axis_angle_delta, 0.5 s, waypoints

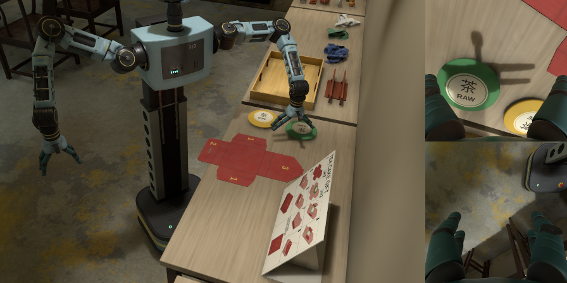R 183 -573 161, 0 0 -100, 0 100 0, 112, tips 19 -66 131, 19 66 131, -19 66 131, -19 -66 131. L 354 450 60, 0 0 -100, -42 -91 0, 112, tips 19 95 113, 19 -94 113, -19 -95 113, -19 92 115. Base. Camera 1393 -669 1157, -65 42 -63, 53 85 2

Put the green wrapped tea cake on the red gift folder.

right position: 0.0 0.0 0.0; rotation: -0.37 -0.93 0.02 0.1
left position: -0.8 7.1 -0.5; rotation: 0.01 0.13 -0.99 1.9; thumb: 0.0 0.0 0.0; index: 0.0 -0.1 -0.1; middle: 0.0 0.0 0.0; ring: 0.0 0.2 -0.2
base: 0.0 0.0 0.0
